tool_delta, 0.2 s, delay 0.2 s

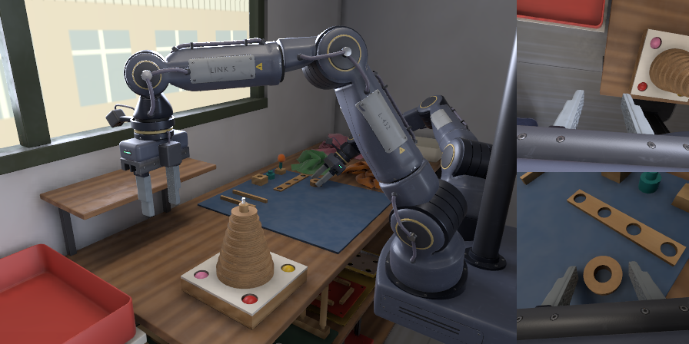R 234 563 1481, -71 70 -7, -10 0 100, 68. L -172 281 632, 1 100 0, 56 0 83, 50. Base. Camera 591, 0 34 94, 100 0 0

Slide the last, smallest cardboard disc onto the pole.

R498499503500500500479 L500500500 B500500500
